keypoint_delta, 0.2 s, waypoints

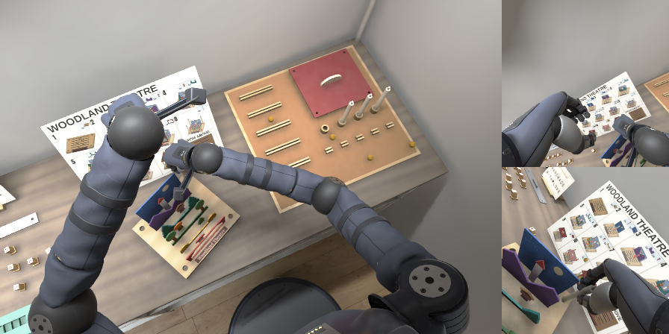R -198 965 335, 0 100 1, -87 0 50, 4, tips 15 36 124, 24 54 125, 6 57 125, -10 43 56, -22 41 51. L -201 637 300, 0 100 0, 56 0 -83, 30, tips 15 -24 124, 21 -69 126, 4 -69 125, -12 -70 122, -27 -72 109. Base. Camera 1083, 0 94 33, 100 0 0

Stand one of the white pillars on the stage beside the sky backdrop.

R500499500496501502504501498t500499500i500501500m500501500r500500500l501500501 L500500500498500503503500496t500500500i500500500m500500500r500500500l500500500 B500500500
